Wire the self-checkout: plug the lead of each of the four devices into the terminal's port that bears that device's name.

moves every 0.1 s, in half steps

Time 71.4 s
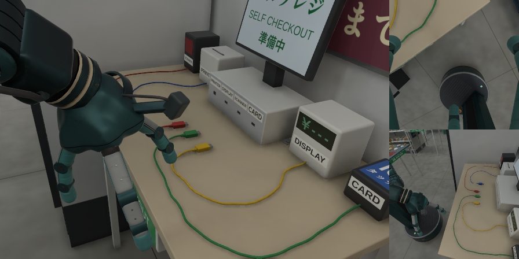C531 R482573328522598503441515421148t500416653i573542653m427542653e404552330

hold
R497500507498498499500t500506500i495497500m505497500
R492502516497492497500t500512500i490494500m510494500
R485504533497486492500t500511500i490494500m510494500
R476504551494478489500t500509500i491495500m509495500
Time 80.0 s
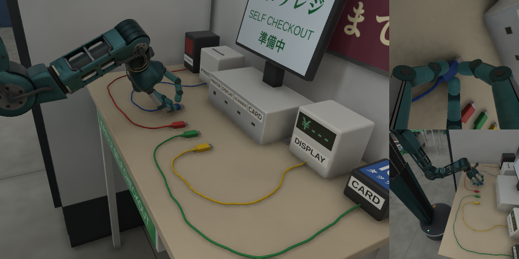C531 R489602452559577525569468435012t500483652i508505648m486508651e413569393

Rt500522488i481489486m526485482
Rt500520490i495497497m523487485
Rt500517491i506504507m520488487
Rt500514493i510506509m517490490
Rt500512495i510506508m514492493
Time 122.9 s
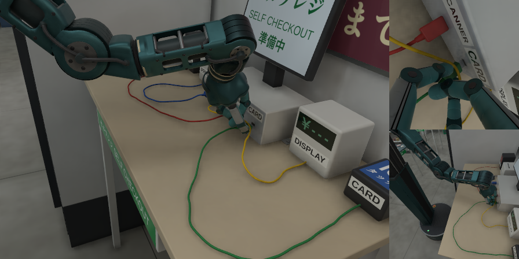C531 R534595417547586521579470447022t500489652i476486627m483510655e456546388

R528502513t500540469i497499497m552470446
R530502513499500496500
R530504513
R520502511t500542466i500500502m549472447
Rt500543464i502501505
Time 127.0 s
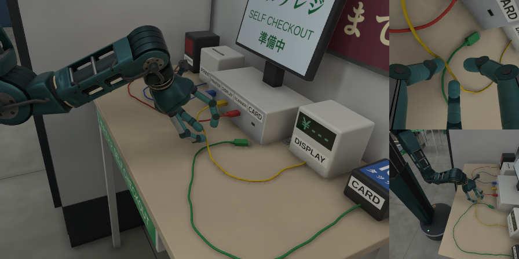C531 R509595408563577508549469419031t500476652i521512652m479512652e420568384

R498496500500506502500
hold
R500500502500500500500
hold
R500500500
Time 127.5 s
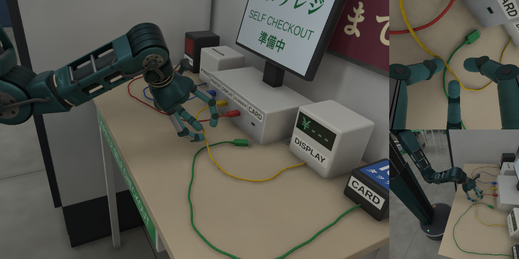C531 R509595408563578506547468417032t500476652i521512652m479512652e420568384

R504500501
R518502502
R532504503500504500500
R544506506500506498500
R548508507500504498500
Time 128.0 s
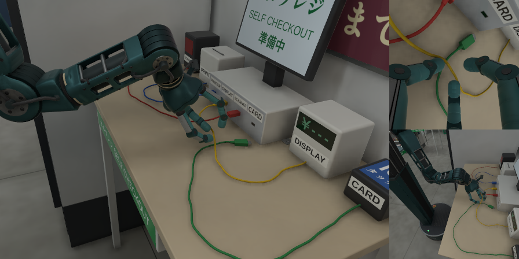C531 R515596409563578504545468416032t500476652i521512652m479512652e425567385

R548508507500504498500
R548508507500506498500
R548512507500506500500
R546516506500504500500
R536518504500504498500
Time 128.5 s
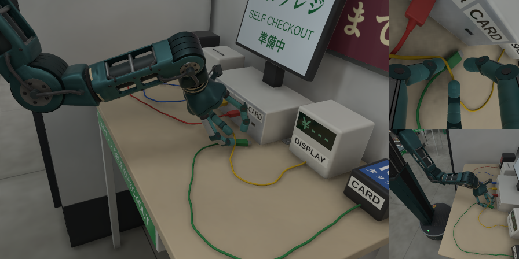C531 R529599410564577502541468414032t500476652i521512652m479512652e435562387

R524518503500504498500
R514514501
R506512499
R502510498m499501501
hold
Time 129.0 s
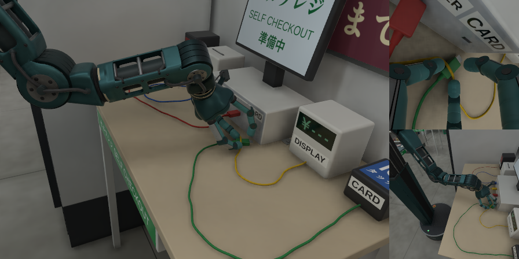C531 R532602411564576501539468414030t500476652i521512652m481511651e437561387

hold
Rm497502502
hold
R498496500498502498500m496502502
R486468497498498489500t500499501m496503502
R472448496500496482500
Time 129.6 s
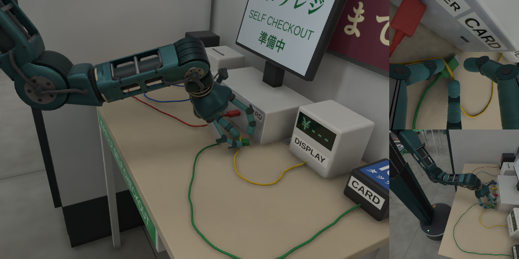C531 R531599411567574501538466414032t500475652i521512652m478513653e434562387

R458458496501496480500m499500500
R454478496500496482500m501499499
R472492498
hold
hold
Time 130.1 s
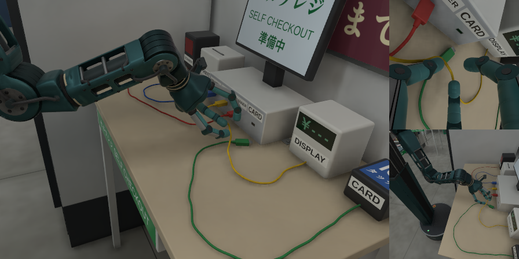C531 R523593410576565503536462415033t500475653i521512652m478512653e423567385

hold
hold
hold
hold
hold
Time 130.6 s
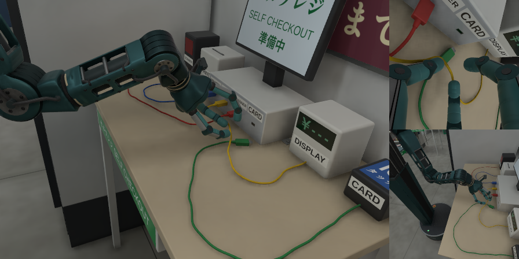C531 R523593410575566503536462415033t500475653i521512652m478512653e423567385

R487504495500500502500
R470508489501498504500
R455512483501496506500
R443514479499494506500
R440508476498494508500
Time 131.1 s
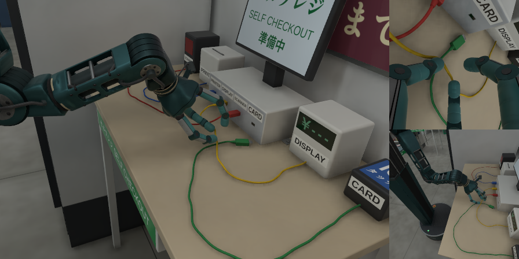C531 R514595407573569505540463416033t500475653i521512652m478512653e416569384

R442500474500496508500t500501499
R451484481500496508500
R462470487498496508500
R481464494499496506500
R498468500499496506500
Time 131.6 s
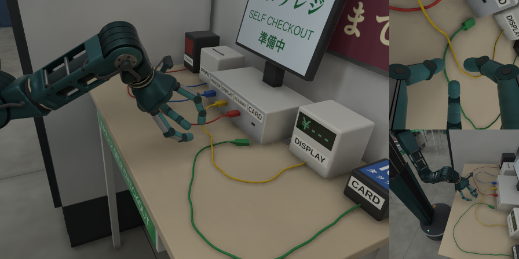C531 R502590402568573507546466418032t500476652i521512652m478512653e412570382

R503482503
R502494502
hold
hold
hold
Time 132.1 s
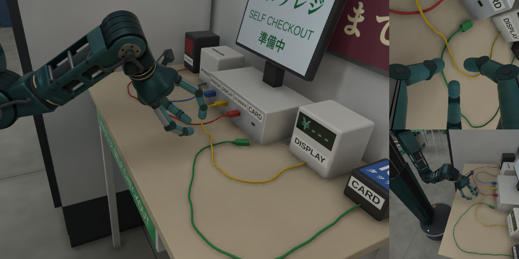C531 R502588402566574508547466419032t500476652i521512652m478512653e414570382

hold
R502502498
R504502499
hold
hold
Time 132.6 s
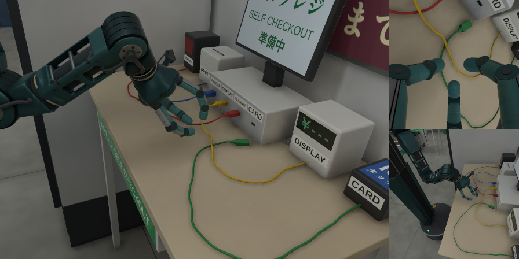C531 R503588402566574508547466419032t500476652i521512652m478512653e414570382

hold
R517498508500502498500
R536494514500504498500
R555494519500506498500
R568500524500508498500
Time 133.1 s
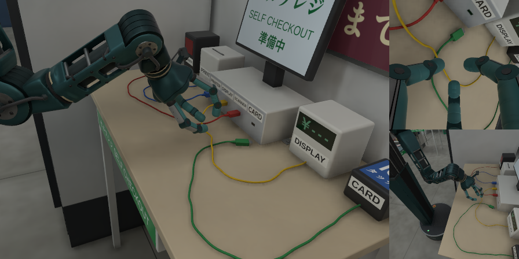C531 R512587405568573505544466417032t500476652i521512652m478512653e420568383

R570506524500508498500
R565512523501506496500
R549520517501506496500
R532522513
R515512506500502498500
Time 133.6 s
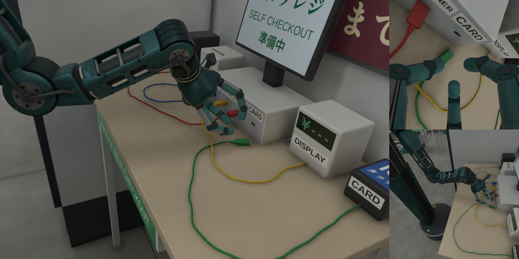C531 R526592410569572502539465415032t500476652i521512652m478512653e430564386

R504504501
hold
hold
R510510500500500502500
R520522503501500506500
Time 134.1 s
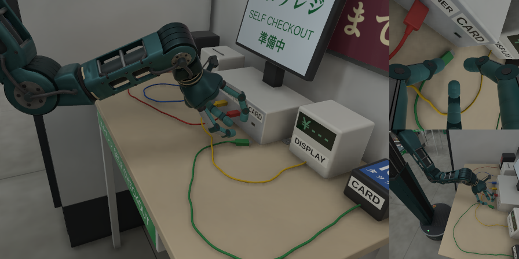C531 R527593411569573502539465415032t500476652i521512652m478512653e431564386

R526530504501500506500
R524534501501500506500
R520530503499500506500
R512526501499500504500
R506518501500500502500
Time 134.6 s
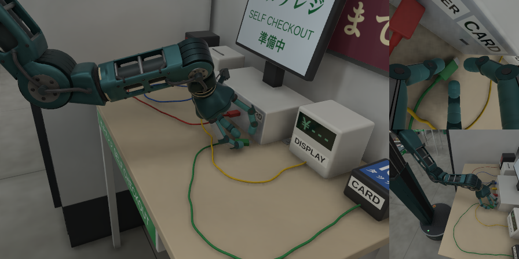C531 R533602411565576502540467415032t500476652i521512652m478512653e437561387

R502512500502500502500
hold
Rt500499501
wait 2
R500504500t500504500i496498500m504498500
hold
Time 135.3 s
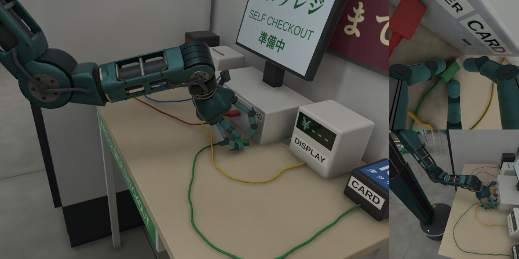C531 R533602411564577502541468414027t500479652i520511652m480511652e438560387

R500506500t500504500i496498500m504498500
Rt500503500i496498500m504498500
R500504500t500506498i490495496m509495496
Rt500517491i477487485m523487485
Rt500525484i470483475m532482475
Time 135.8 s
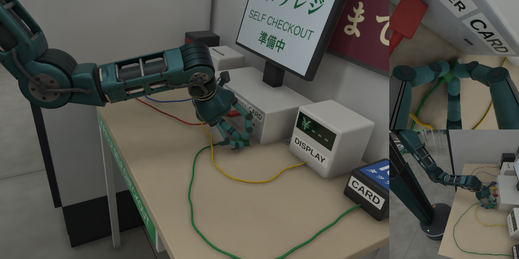C531 R533603411564577502541468414007t500484651i502501644m485508651e438561387

Rt500520488i482489486m526485482
R498496500t500513493i501501502m519489489
R496490499t500507497i516510514m511494494
R494484501t500505498i517510513m509495495
R492480500t500506497i509505506
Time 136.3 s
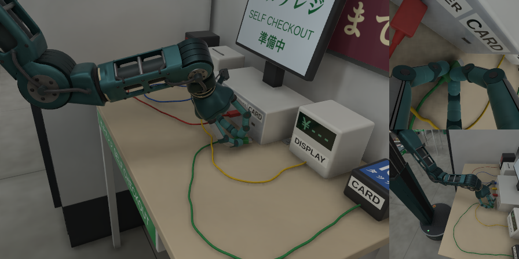C531 R532601411564577502541468414009t500483651i504502646m485509651e437561387

Rt500506497i505503503m508495496
R498496500i501501501
Rt500507497m509495496
Rt500508497i499499499m510494495
R500498500t500510495i496498497m512493493
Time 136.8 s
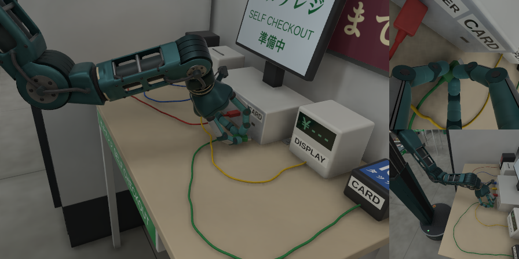C531 R531600411564577502541468414011t500483651i506503647m485509651e436561387

R500494500500492500500t500515492i490494493m519489488
R500492500500484498500t500516491i490494493m520488487
R500488500500478498500t500516492m521487487
R500486502500472500500t500516492i497498498
R499484504499468504500t500520489i496497497m526485483
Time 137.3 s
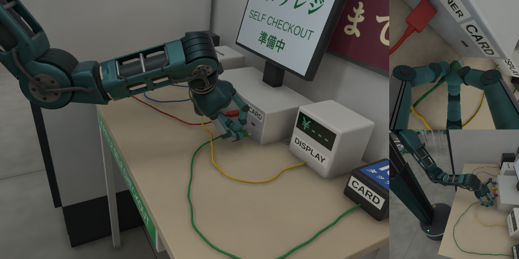C531 R531597412563576514556468424008t500484651i497498640m485509651e439560385

R499486504499470506500t500524486i492495494m530482478
R499490506497472505500t500526484i491495492m532481475
R496492507497476505500i494496495
R496492507497482505500t500523486i498499499m529482478
R499496506499488506500t500517491i507504507m522486485
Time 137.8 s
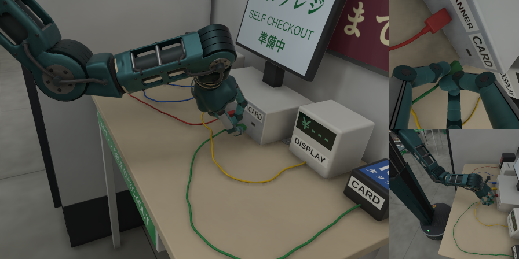C531 R530594414555580526573470439013t500485651i489494635m485508651e446555385

R500498502499494504500t500516492i509505508m521487487
Ri507504506m521487487
Rt500518490i502501502m523486485
Rt500522487i497498498m527483480
R502500502t500525484i493496494m531481475
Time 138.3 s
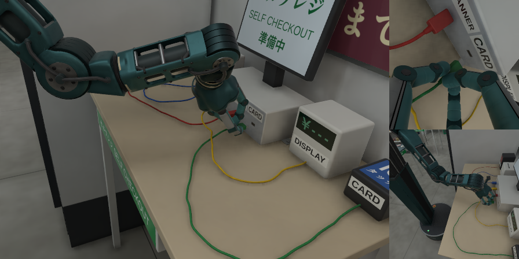C531 R530594414553581526575470440011t500485651i492495637m485508651e447554385

R509500506m531481475
R514500509498498500500t500523487i499500500m529482478
R515500507t500517491i509505508m523486485
R511500507t500515492i511506509m521487486
R507500504i508504506m521487487
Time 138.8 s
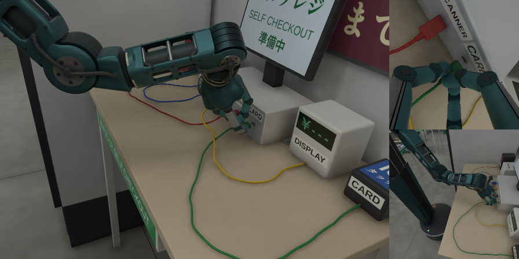C531 R533594416553581526575470441011t500484651i493496638m485509651e450552386

R505500503t500518490i502501501m523486484
R506500499t500522487i497498497m527484480
R504502499t500525484i493496494m532481475
R502498502m531482476
R501496506t500521488i501501502m527484481
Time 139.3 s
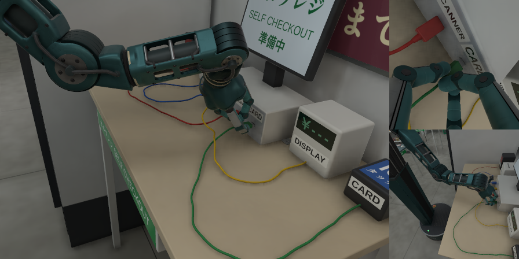C531 R534594416553581526575470441014t500485650i487493633m485509651e451551386

R503500505498500500500i505503505
R507502504496500501500t500517491i509505508m523486485
R509502504495500505500t500521488i501501501m528484480
R511502505495500505500t500525485i496497496m532481476
R511502505495500505500t500528481i492495491m535479470
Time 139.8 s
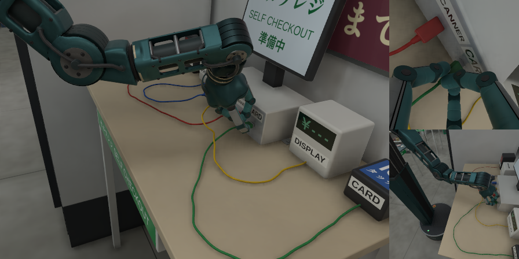C531 R534595416550584523576470442013t500485651i490494636m485508651e454549387

R513502507495500505500t500531478i490494489m538478465
R515502507496500501500t500534475i491495490m541476459
Rt500533476i496498497
R513502507498500498500i500500502
Ri502501504
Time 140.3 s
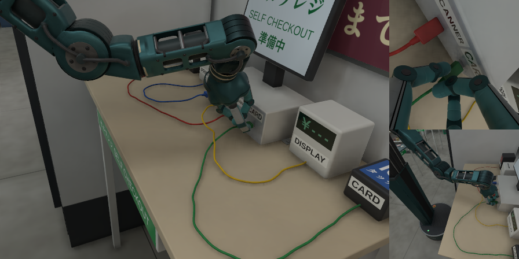C531 R535595417548585520577470443019t500486650i481489628m485508651e456547388

R515502506
Ri500500499m541476460
hold
hold
R515500507
R514498509t500533476i500500501
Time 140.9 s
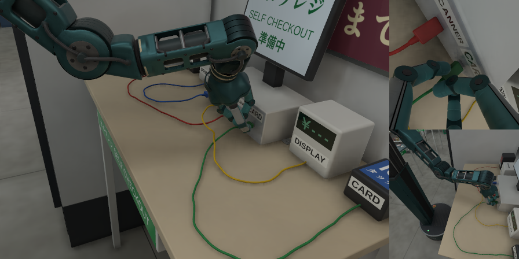C531 R535595417548585520577470443018t500485650i482489628m486508650e456546388

R516502510502500498500
R516506510
R518502510
R520496511
R520498511
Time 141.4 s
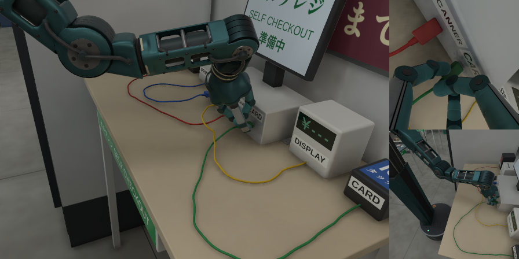C531 R536595417548585520577470443018t500485650i482489629m486508650e457545389

R518504510
R513502507
R513496507
R512500509
R512502509
R512500509
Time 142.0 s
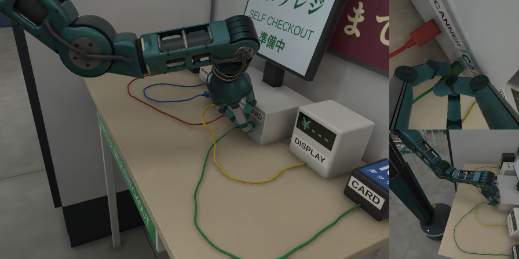C531 R536595417548585520577470443018t500485650i482489629m486508650e457545389

R512496509
R512500509
R512504509
R513502507
R512500509
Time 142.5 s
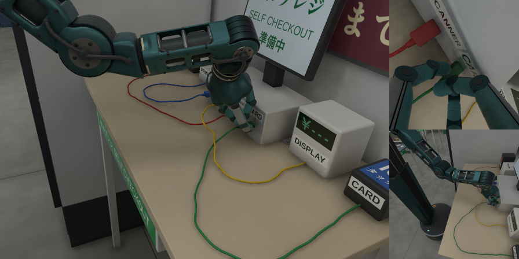C531 R536595417548585520577470443018t500485650i482489629m486508650e457545389

hold
hold
R511500507t500518490m525486484
R507500504501500496500t500501500m501500500
R505500503t500499500i501501500m499500500
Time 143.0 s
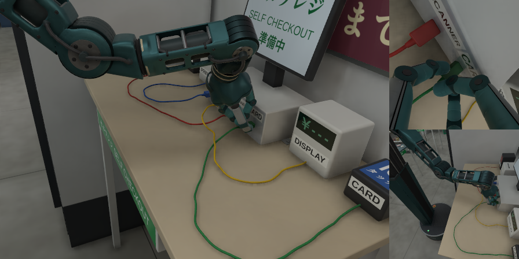C531 R536595417549585520576469443020t500484651i482489629m484509651e456546389

R503500503t500499499i502501501
R500502500t500499499i503502501m500500499
R494500499t500498499i505503503m499500499
R489498495t500492501i522513515m492505501
R485494494t500491502i528516519m489506501
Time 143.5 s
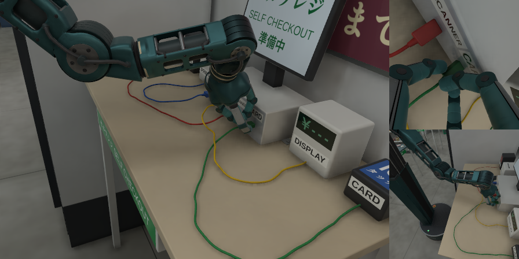C531 R535595417549585520576469443019t500478651i494497637m479512652e455547388

R476484490503500495500t500496501i528516517m491505501
R460474487509500490500t500499501i519511510m498501500
R439462490512500484500t500501500i511507505m502499500
R420454498513500478500i506504503m504498501
R411456510513500478500m504497500
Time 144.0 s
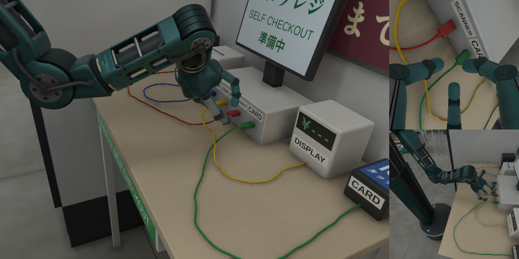C531 R520585415560575528572464440033t500475652i519511652m476514653e439560385

R413462523513500480500i502501501m504498500
R421472533512500482500t500500501
R432482536512498484500i501501500
R448490531509498488500
R464494523506500491500
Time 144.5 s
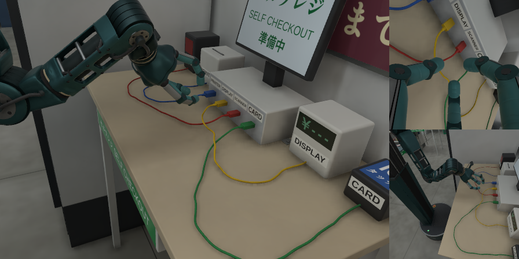C531 R501578424570562534566460437032t500475653i521512652m479512652e417569385

R481498512503500495500
hold
hold
hold
hold
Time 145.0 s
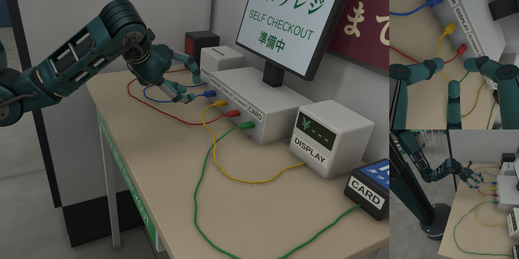C531 R500578425571561535566460436032t500475653i521512652m479512652e414570385

hold
hold
hold
hold
hold
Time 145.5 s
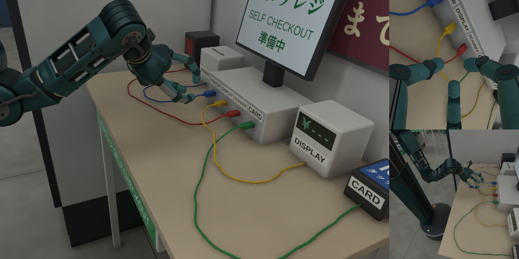C531 R500578425571561535566460436032t500475653i521512652m479512652e414570385

hold
hold
hold
hold
hold
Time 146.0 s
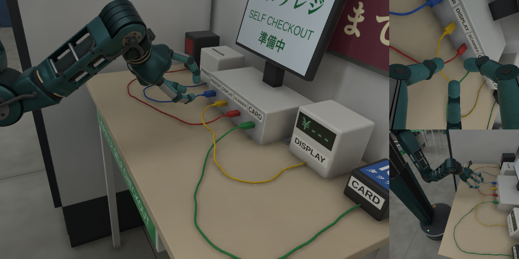C531 R500578425571561535566460436032t500475653i521512652m479512652e414570385

done
